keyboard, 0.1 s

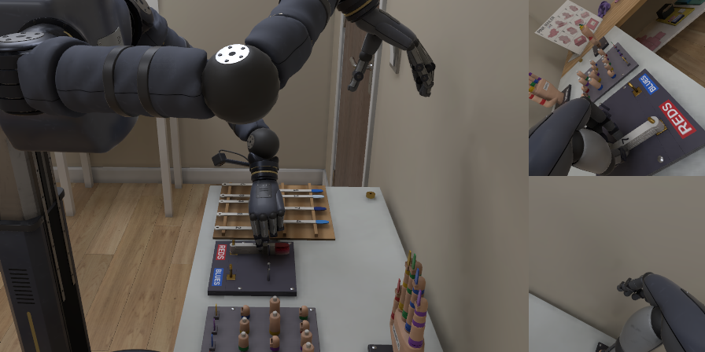R 213 274 889, 0 100 0, 100 0 -6, 96, tips 15 -12 123, 21 106 124, 4 106 125, -13 107 122, -28 104 102. L -6 665 991, 5 100 -9, 0 9 100, 1, tips 15 -35 124, 16 -59 126, 7 -43 72, -10 -41 64, -22 -39 58. Camera 699, 0 45 89, 100 0 0

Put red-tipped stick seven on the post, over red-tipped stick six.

L> x1
